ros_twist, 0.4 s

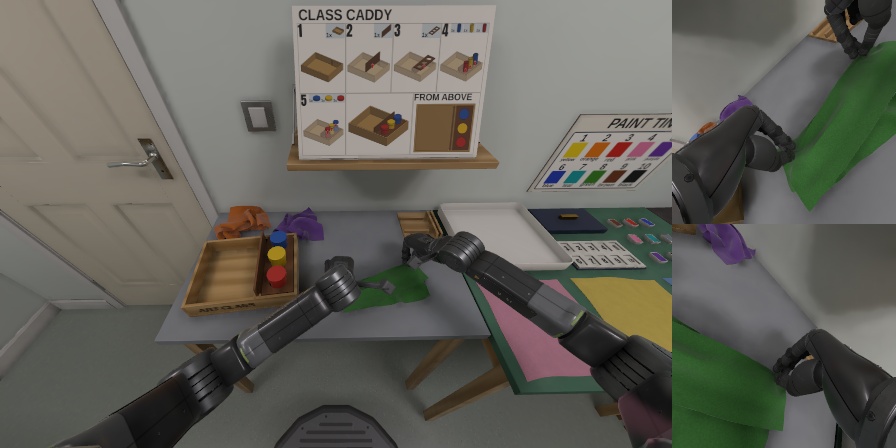R 536 -226 24, 11 4 -99, 94 32 11, 0, tips 15 37 125, 23 48 125, 6 49 126, -10 43 56, -22 42 51. L 457 -28 23, 10 -1 -99, -99 6 -10, 0, tips 14 -35 126, 24 -46 124, 8 -49 127, -10 -43 56, -22 -42 51. Base. Head 0 42. Camera 94 -2 612, 72 0 -70, 0 -100 0

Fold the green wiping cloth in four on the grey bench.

right_twist: {linear: {x: 0.035, y: 0.009, z: 0.000}, angular: {x: 0.00, y: 0.01, z: 0.04}}
right_gripper: {position: 0.000}
right_thumb: {thumb_x: 0.000, thumb_y: 0.000, thumb_z: 0.000}
right_index: {index_x: 0.000, index_y: 0.000, index_z: 0.000}
right_middle: {middle_x: 0.000, middle_y: 0.000, middle_z: 0.000}
right_ring: {ring_x: 0.000, ring_y: 0.000, ring_z: 0.000}
right_little: {little_x: 0.000, little_y: 0.000, little_z: 0.000}
left_twist: {linear: {x: 0.011, y: -0.001, z: -0.001}, angular: {x: 0.00, y: -0.02, z: 0.05}}
left_gripper: {position: 0.000}
left_thumb: {thumb_x: 0.000, thumb_y: 0.000, thumb_z: 0.000}
left_index: {index_x: 0.000, index_y: 0.000, index_z: 0.000}
left_middle: {middle_x: 0.000, middle_y: 0.000, middle_z: 0.000}
left_ring: {ring_x: 0.000, ring_y: 0.000, ring_z: 0.000}
left_little: {little_x: 0.000, little_y: 0.000, little_z: 0.000}
cmd_vel: {linear: {x: 0.000, y: 0.000}, angular: {z: 0.000}}
head: {pan: 0.00, tilt: 0.00}
